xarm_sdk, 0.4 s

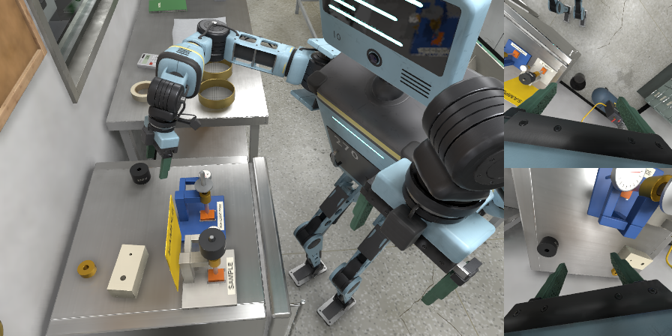R 579 -293 167, 31 3 -95, 0 100 3, 80. L 450 290 461, 0 0 -100, 0 100 0, 110. Base. Camera 722 354 851, -39 -54 -75, -83 55 3
right.set_servo_cartesian([578.6, -292.8, 167.4, 178.3, 17.8, 179.4])
right.set_gripper_position(621)
left.set_servo_cartesian([449.9, 289.7, 461.0, -179.9, 0.1, 180.0])
left.set_gripper_position(850)
base.move(0.0, 0.0, 0.0)

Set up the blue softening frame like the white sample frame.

right.set_servo_cartesian([596.7, -375.6, 107.2, 179.0, 5.8, 168.1])
left.set_servo_cartesian([450.2, 289.7, 460.9, -179.9, 0.1, 180.0])
base.move(0.1, 0.1, 0.0)
